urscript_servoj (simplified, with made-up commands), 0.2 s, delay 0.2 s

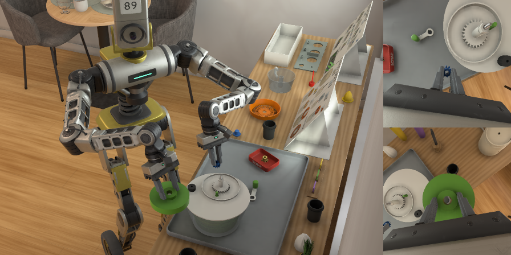R joints 83 28 -65 77 -113 90 29, 602 -145 245, 37 10 -92, 25 -97 0, 47. L joints 66 34 -66 110 -121 100 67, 462 121 150, 28 1 -96, 2 -100 0, 16. Torso joints 419. Base. Camera 1714 -675 1461, -69 38 -61, 49 87 -1
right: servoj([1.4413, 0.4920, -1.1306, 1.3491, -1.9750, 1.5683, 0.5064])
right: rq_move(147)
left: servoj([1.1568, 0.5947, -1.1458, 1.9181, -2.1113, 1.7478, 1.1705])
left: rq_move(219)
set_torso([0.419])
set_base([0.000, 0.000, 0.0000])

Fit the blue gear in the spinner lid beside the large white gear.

right: rq_move(170)
left: servoj([1.3359, 0.3744, -1.1333, 1.5114, -2.0401, 1.6943, 0.8087])
left: rq_move(255)
set_base([0.000, 0.000, -0.0003])
